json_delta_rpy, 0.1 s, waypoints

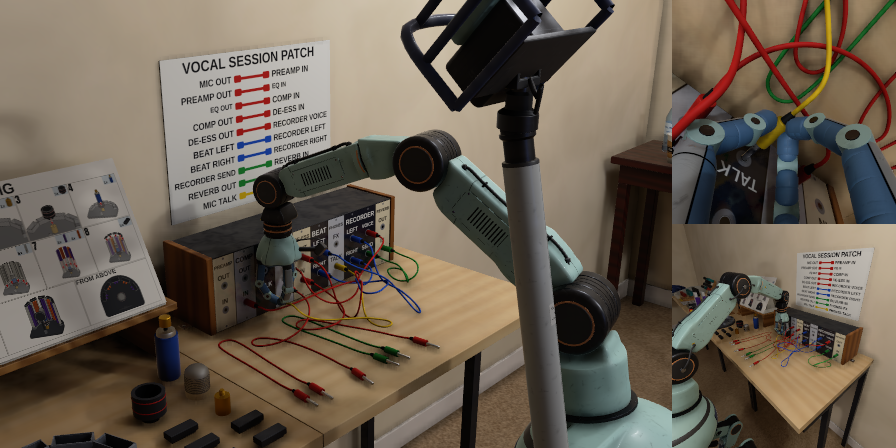R 580 139 52, 0 -1 -100, -24 97 -1, 6, tips 0 -15 146, 6 7 143, -5 7 143. Base. Camera -597 1187 782, 65 -68 -33, -72 -69 0

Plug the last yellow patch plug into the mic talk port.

{"arm": {"position": {"x": 4.1, "y": 0.6, "z": 0.0}, "rotation": {"roll": 0.0, "pitch": -2.7, "yaw": 0.0}, "grip": 0.03, "thumb": {"thumb_x": 0.0, "thumb_y": 20.2, "thumb_z": -10.8}, "index": {"index_x": -16.3, "index_y": -13.3, "index_z": -13.3}, "middle": {"middle_x": 17.1, "middle_y": -13.3, "middle_z": -14.2}}, "base": {"forward": -0.1, "left": 0.2, "turn_left": 0.0}}
